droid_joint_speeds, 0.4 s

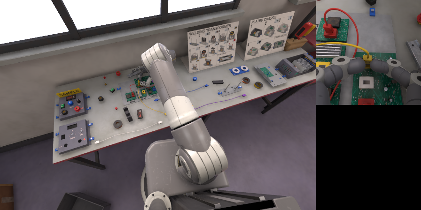R joints -18 74 -33 72 -64 -102 157, 683 191 44, -11 77 -63, 99 17 3, 7, tips 0 -17 159, 30 94 177, 0 13 161, -30 94 176. Torso joints 800. Base. Camera 3 147 853, 49 -6 -87, -13 -99 0

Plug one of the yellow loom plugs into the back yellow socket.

[-0.01, -0.01, 0.00, 0.03, 0.00, 0.00, -0.02, 1.00, 0.000, 0.000, 0.000, 0.000, 0.000, 0.000, 0.000, 0.000, 0.000, 0.000, 0.000, 0.000, 0.000, 0.000, 0.000, 0.000]
